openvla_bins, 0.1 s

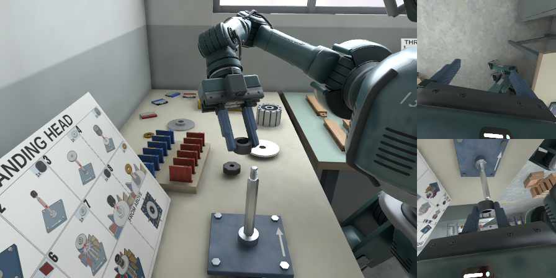R 61 6 531, 21 94 -27, 96 -14 26, 33. L 486 281 59, 1 89 45, -90 -19 39, 110. Base. Camera 449, 0 -89 -45

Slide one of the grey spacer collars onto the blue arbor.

129 128 128 128 128 128 45 128 128 128 128 128 128 255 128 128 128
